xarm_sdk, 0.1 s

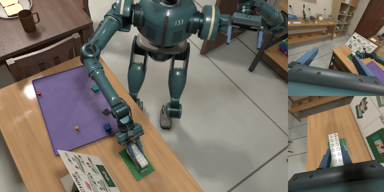R 690 -53 98, 50 43 -75, 65 -76 0, 30. L 327 312 466, 93 -5 -36, -4 -100 2, 110. Base. Camera 1192 -32 1264, -57 -2 -82, -12 99 6
right.set_servo_cartesian([690.3, -52.7, 98.5, -179.6, -41.3, 40.2])
right.set_gripper_position(234)
left.set_servo_cartesian([327.2, 311.8, 465.7, 177.2, -68.8, 0.2])
left.set_gripper_position(850)
base.move(0.0, 0.0, 0.0)

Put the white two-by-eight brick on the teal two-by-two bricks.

right.set_servo_cartesian([691.5, -53.4, 93.5, -179.3, -41.2, 40.0])
right.set_gripper_position(0)
left.set_servo_cartesian([327.3, 312.0, 465.7, 177.2, -68.8, 0.2])
base.move(-0.1, 0.1, 0.0)
